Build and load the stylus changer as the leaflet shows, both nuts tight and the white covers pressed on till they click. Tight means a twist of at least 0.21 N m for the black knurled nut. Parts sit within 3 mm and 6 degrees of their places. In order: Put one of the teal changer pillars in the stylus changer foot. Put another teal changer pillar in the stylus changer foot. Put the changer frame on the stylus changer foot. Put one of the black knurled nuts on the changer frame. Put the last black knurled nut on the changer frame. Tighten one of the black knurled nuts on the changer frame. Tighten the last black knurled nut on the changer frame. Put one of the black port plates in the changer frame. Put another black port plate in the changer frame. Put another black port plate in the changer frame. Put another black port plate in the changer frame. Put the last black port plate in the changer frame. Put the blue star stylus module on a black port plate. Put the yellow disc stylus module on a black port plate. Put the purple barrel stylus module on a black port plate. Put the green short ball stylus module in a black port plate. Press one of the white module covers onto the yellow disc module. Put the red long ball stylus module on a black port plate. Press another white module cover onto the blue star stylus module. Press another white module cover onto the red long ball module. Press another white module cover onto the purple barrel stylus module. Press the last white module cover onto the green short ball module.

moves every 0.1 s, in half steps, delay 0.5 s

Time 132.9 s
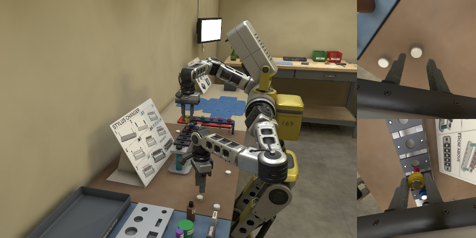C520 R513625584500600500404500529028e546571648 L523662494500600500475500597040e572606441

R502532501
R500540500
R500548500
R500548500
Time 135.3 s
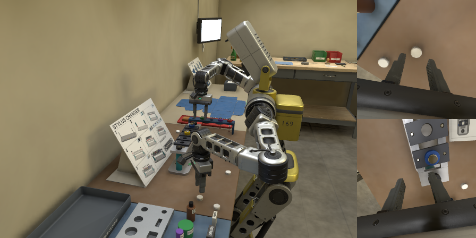C520 R534631616499600500404499528044e569575679 L523661494500600500475500597040e572606441

R560524595
R560526595
R561526593
R558526586
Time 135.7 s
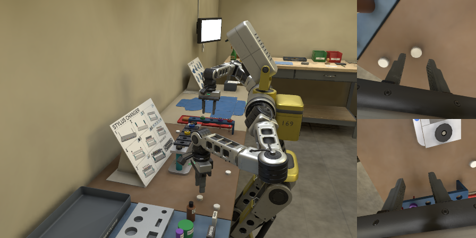C520 R547633637499600499404500528044e593582692 L523661494500600500475500597040e572606441

R540528562
R520530536
R505520515
hold
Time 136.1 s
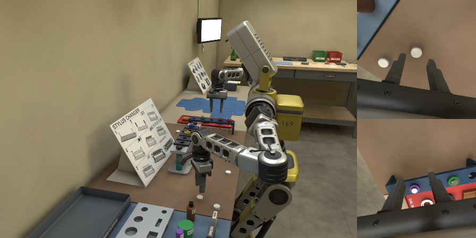C520 R560638656500600499404500527044e620594695 L523661494500600500475500597040e572606441

R500500500
hold
R500502500
R500520500
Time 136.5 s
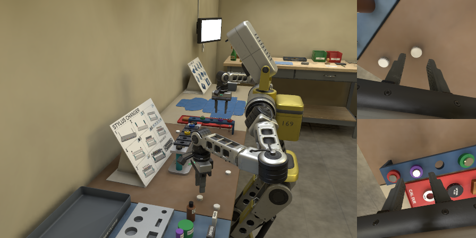C520 R565643665500600500404500527044e631598693 L523661494500600500475500597040e572606441

R500538500
R500548500
R500546500500498500500
R501530498
R500514500
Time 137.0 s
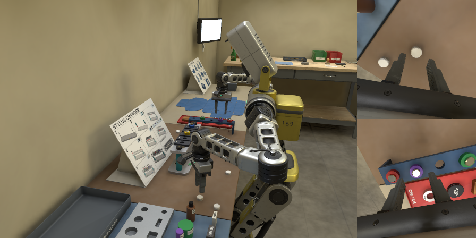C520 R565645665500600500404500527044e631598693 L523661494500600500475500597040e572606441

R500506500
R500502500
hold
R500500500500500500460
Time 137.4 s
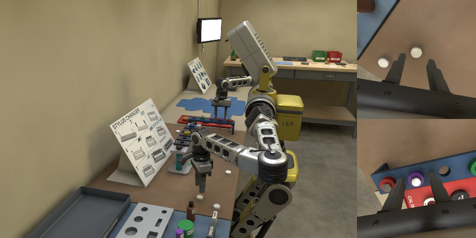C520 R565654665500600500404500526044e632599693 L523661494500600500475500597040e572606441

R500500500500500500460
R500500500500500500470
hold
R500496500
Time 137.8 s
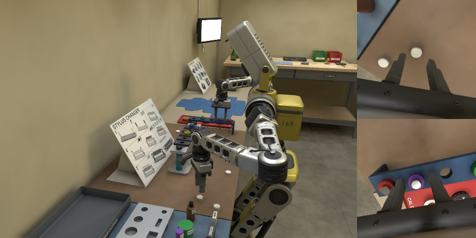C520 R565655665500600500404500526044e632599693 L523661494500600500475500597040e572606441

R500484500
R500466500
R500436500
R498414496
R485412479
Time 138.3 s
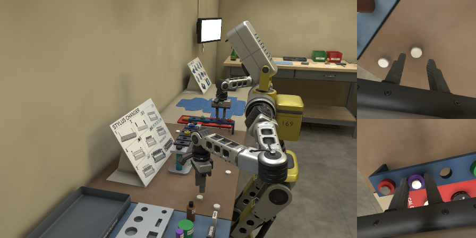C520 R565655665500600500404500526028e632599693 L523661494500600500475500597040e572606441

R469422458
R454440437e407452511
R446456423500502500500e393444503
R442462418e392440493
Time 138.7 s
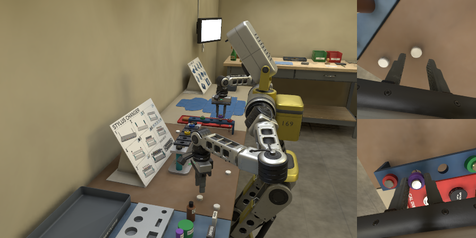C520 R565644665500600500404500526028e631598693 L523661494500600500475500597040e572606441

R441466415e392442481
R441468415e394446471
R440472414e398452464
R440480414e401454452
